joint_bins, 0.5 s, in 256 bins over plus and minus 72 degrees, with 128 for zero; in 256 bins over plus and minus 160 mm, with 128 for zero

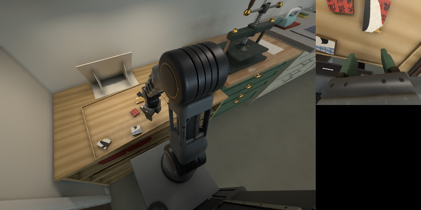R joints 2 8 140 0 33 -32, 351 -11 66, 0 0 -100, 50 -87 0, 61. Torso joints 448. Base. Head -27 54. Camera 5 133 666, 52 -27 -81, -46 -89 0

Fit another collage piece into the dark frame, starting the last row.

90 128 131 128 125 223 166 128 128 128 128 128 128
